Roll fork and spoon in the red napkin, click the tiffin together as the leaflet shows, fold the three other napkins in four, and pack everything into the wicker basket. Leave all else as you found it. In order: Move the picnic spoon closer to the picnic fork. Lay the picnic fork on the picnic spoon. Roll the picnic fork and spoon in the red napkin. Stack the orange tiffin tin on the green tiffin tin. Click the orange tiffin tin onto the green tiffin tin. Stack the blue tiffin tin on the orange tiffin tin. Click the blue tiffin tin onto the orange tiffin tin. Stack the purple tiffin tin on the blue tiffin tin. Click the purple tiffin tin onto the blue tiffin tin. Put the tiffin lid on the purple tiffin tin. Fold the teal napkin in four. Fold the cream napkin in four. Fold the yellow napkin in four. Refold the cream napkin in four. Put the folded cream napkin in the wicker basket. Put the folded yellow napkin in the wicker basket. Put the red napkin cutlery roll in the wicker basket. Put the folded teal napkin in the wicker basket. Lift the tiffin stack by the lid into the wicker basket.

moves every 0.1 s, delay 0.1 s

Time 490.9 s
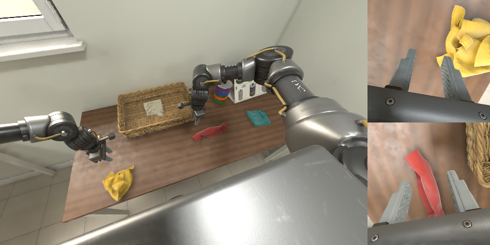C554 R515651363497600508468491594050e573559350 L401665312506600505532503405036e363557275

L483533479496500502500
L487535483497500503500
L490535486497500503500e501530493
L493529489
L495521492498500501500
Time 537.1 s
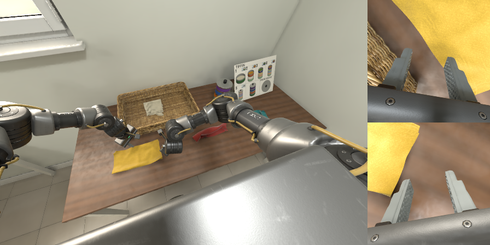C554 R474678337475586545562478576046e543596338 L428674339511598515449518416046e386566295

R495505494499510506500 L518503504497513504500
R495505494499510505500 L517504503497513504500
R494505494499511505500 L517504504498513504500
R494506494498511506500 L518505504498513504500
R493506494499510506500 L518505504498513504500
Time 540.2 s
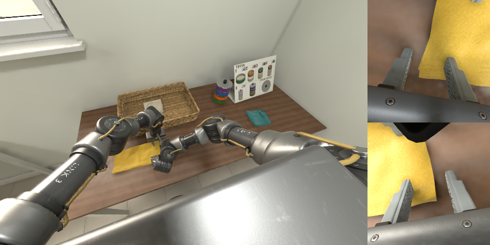C554 R463694327477582553595506532046e535613324 L456695347494600498406494468046e442590302

R499502501 L500502499
R499502501 L500503500
R499502501 L500503500
R500502502 L500503500
R500502502
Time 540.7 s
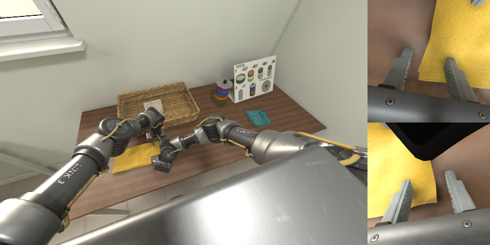C554 R463695328477582553595506532046e534613324 L456696347494600498406494468046e443591301

R500502502
R500503502
L500503500
hold
hold
R499503502499499501460 L500503499500500501460
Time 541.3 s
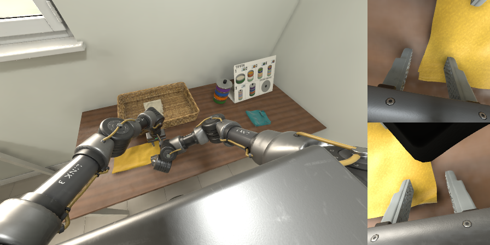C554 R462695328478582553595505531046e534613325 L456696348495600498406494468045e443591302

R497502501499500501460 L498503499500500501460
R495502500500500500460 L495503498499500500460
R491502499500500501467 L493503497
R492502499 L489502496500500501468
R493502497499499500500 L490502496
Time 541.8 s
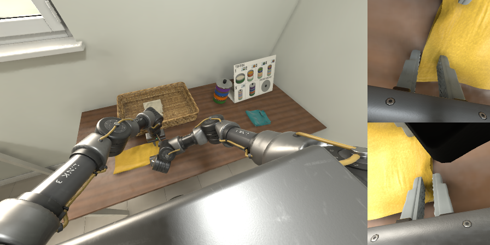C554 R460695328477581553595506531006e532613323 L455696347495600498405495468018e440591302

R495503497 L492502497
R494503497 L493502498
R494503497 L493502499
R496503498 L494502499
hold
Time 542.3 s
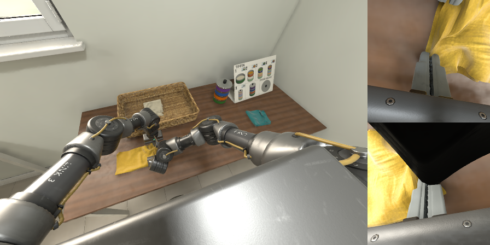C554 R457695327477581553595506532002e530613322 L451696345494600498405494468002e434589302

hold
hold
L499503501
R500504500
hold
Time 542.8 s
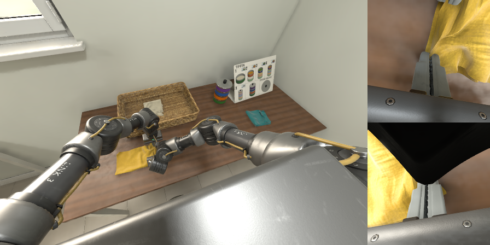C554 R457695327477581553595506532002e530613322 L451696345494600498405494468002e434589302

hold
R501498501 L500497501
R503493502 L502492502
R506490504 L505489504
R509490503 L509490503
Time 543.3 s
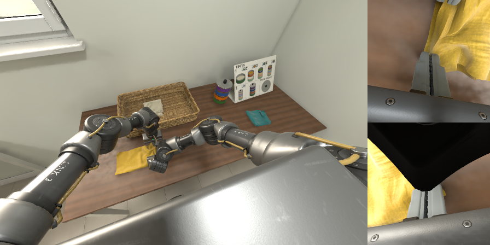C554 R458693327477582552595506532002e532613322 L452695345494600498406494468002e434588303

R512492503 L512492503
R512496503 L512495503
R507498502 L507498503
hold
hold
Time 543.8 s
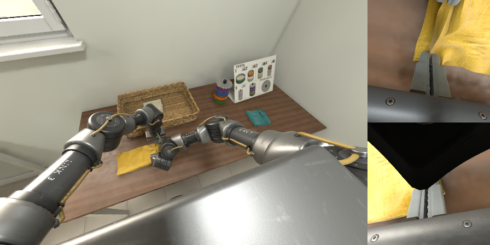C554 R462690329477582552594507532002e537614325 L456691347494600498406494468002e438586303

hold
hold
L501500500
R501502500 L500501500
R500504500501500499500 L497504499
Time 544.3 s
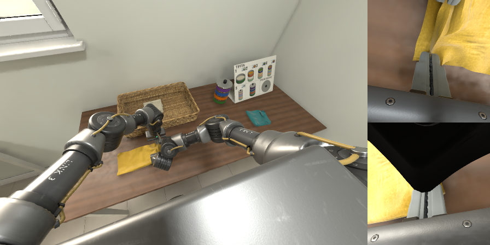C554 R463690329477582553595506532002e537614325 L457691347494600498406494468002e438586303

R499505499501500498500 L494505498500500499500
R499506499501500498500 L494506498
R499506500500500498500 L494505498501500498500
R499506499500500498500 L494505498
R500504499 L495504499
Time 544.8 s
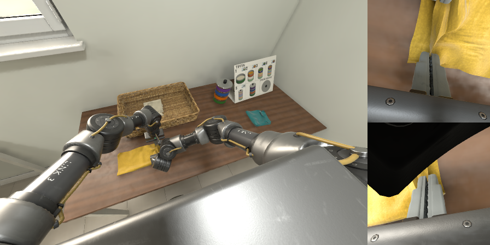C554 R462693329479582554595503532002e535614323 L454694346496600498405496468002e435588303

R500502499500500499500
hold
L500500500
hold
R500499499500500500536 L500500500500500500536
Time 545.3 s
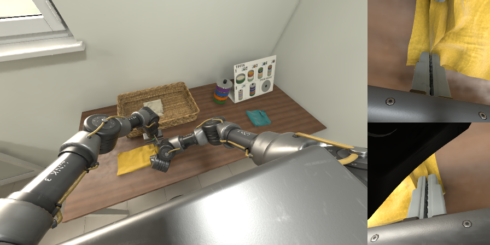C554 R462694329480582554595502532002e534615322 L453695346496600499405496468002e433588303

R500497499e497499500 L501499501
R499496498e498499500 L502499501
R499496498 L503498501
R500496496
R502497491 L502499500
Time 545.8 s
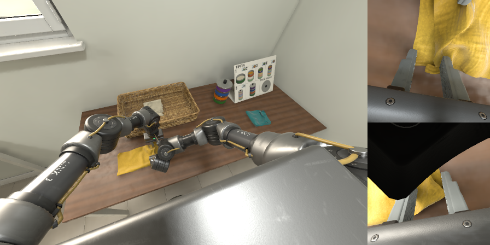C554 R462692327480582554595502532038e534615322 L454694346496600499405496468038e435588303

R502499487 L502499500
R502499486
R502499488
hold
R500500499 L501500500
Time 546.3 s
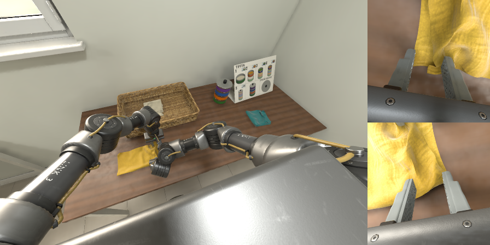C554 R463691322480582554595502532038e535618319 L454694346496600499405496468038e435588303

hold
hold
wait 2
R499500499
hold
hold
